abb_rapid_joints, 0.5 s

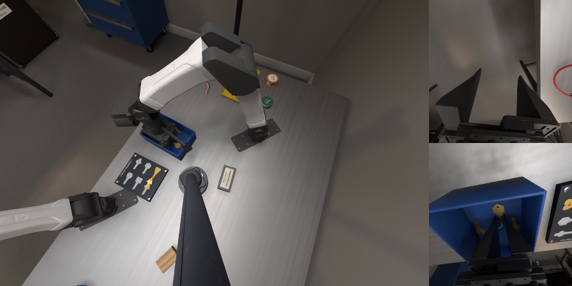R joints 67 21 103 52 92 32, 173 8 16, 6 4 -100, -57 82 0, 15. L joints -91 24 79 78 87 9, 69 629 107, 5 -3 -100, -98 -18 -5, 75. Camera -110 -25 619, 32 -16 -93, -45 -89 0
T_ROB_R: MoveAbsJ [66.9,20.9,103.3,52.3,92.3,32.2], vmax, fine, tool0;
T_ROB_R: g_MoveTo 15.0;
T_ROB_L: MoveAbsJ [-91.1,23.8,79.3,78.4,87.0,9.1], vmax, fine, tool0;
T_ROB_L: g_MoveTo 75.0;

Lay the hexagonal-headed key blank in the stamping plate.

T_ROB_R: MoveAbsJ [66.6,20.9,103.0,52.8,91.9,32.1], vmax, fine, tool0;
T_ROB_R: g_MoveTo 2.1;
